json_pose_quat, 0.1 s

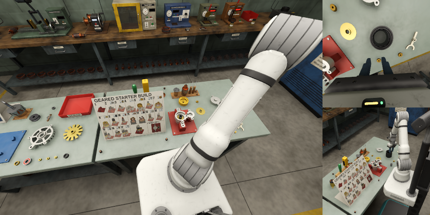R 309 -378 130, 0 0 -100, -47 -88 0, 31. Base. Head -15 53. Camera -4 131 782, 58 -15 -80, -26 -97 0
{"arm": {"position": [0.309, -0.378, 0.130], "rotation": [0.002, -0.971, 0.240, -0.002], "gripper": 0.031}, "base": [0.000, 0.000, 0.000], "head": [-0.261, 0.926]}

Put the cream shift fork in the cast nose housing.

{"arm": {"position": [0.289, -0.438, 0.115], "rotation": [-0.003, -0.959, 0.282, -0.001]}, "head": [-0.259, 0.925]}
